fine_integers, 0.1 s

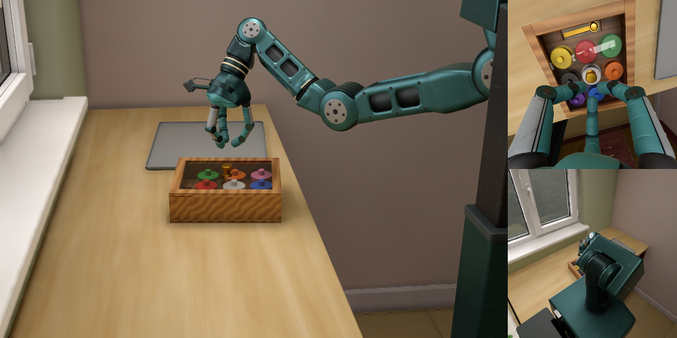R 409 483 157, 6 4 -100, 65 -76 1, 19, tips 0 -19 151, 15 9 151, -15 9 151. Base. Camera -1132 601 710, 92 -11 -37, -12 -99 0
40871,48274,15728,-29311,-10869,-1152,1908,0,-1931,15124,1476,852,15073,-1487,859,15087,0,0,0

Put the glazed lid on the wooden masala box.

40809,48215,18812,-29321,-10864,-1140,3897,0,-2766,15161,2428,1462,15255,-2387,1359,15287,-6,0,-3
